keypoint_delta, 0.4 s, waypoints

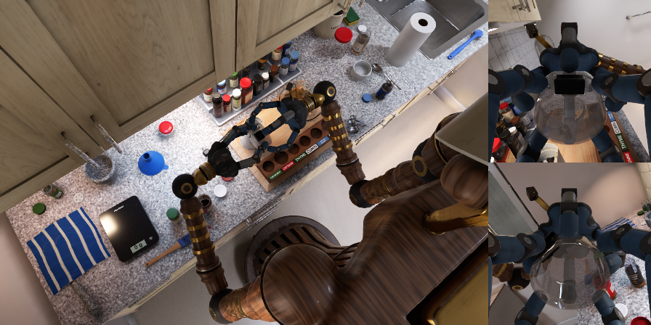R 96 1002 460, -80 0 -60, -15 97 20, 86, tips 0 -51 179, 54 1 179, 0 55 179, -55 1 179. L 73 1002 442, 80 0 60, 51 -50 -69, 76, tips 0 47 178, 47 0 178, 0 -49 179, -49 0 179. Base. Camera 1333, 3 94 34, 100 -3 0

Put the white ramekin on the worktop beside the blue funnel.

R500499499501484497497519505t500489500i508499500m500507500r492500500 L500500500492508509507492489t500486495i480500493m500522493r522500492 B500500500
